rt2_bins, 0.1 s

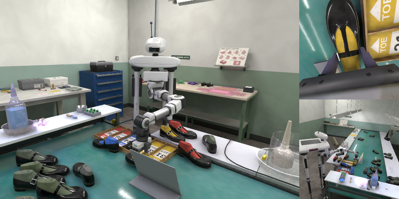R 844 -135 751, 0 1 -100, -75 67 0, 58. Base. Camera 1774 -180 1326, -97 8 -24, 8 100 2

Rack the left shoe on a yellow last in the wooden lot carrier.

0 118 139 137 128 128 156 142 128 128 128
